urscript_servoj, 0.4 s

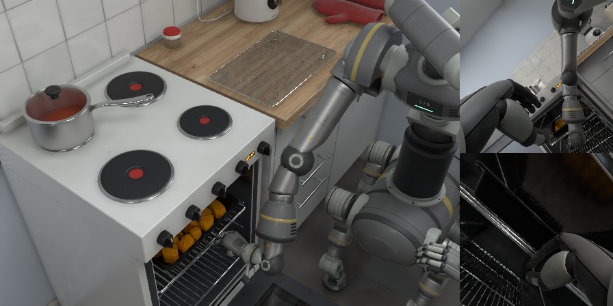R joints 76 15 -108 31 25 -96 146, 623 -390 542, 0 -67 -74, 0 -74 67, 5, tips 13 31 104, 18 48 105, 3 49 105, -10 48 102, -23 50 92. L joints 119 70 -122 106 7 55 53, 546 167 855, 0 -74 -67, 0 67 -74, 36, tips 13 -15 105, 18 -64 106, 3 -63 105, -10 -64 102, -23 -66 92. Torso joints 126. Camera 1376 237 1817, -59 -45 -67, -61 79 0
servoj([1.3345, 0.2542, -1.8873, 0.5365, 0.4304, -1.6697, 2.5563]) # right
rq_move(240) # right
set_thumb([0.013, 0.031, 0.104]) # right
set_index([0.018, 0.048, 0.105]) # right
set_middle([0.003, 0.049, 0.105]) # right
set_ring([-0.010, 0.048, 0.102]) # right
set_little([-0.023, 0.050, 0.092]) # right
servoj([2.0822, 1.2267, -2.1279, 1.8418, 0.1294, 0.9602, 0.9246]) # left
rq_move(142) # left
set_thumb([0.013, -0.015, 0.105]) # left
set_index([0.018, -0.064, 0.106]) # left
set_middle([0.003, -0.063, 0.105]) # left
set_ring([-0.010, -0.064, 0.102]) # left
set_little([-0.023, -0.066, 0.092]) # left
set_torso([0.126])

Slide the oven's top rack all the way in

servoj([1.3346, 0.2648, -1.8858, 0.5420, 0.4275, -1.6630, 2.5567]) # right
set_index([0.018, 0.047, 0.105]) # right
set_middle([0.003, 0.048, 0.105]) # right
set_index([0.018, -0.064, 0.105]) # left
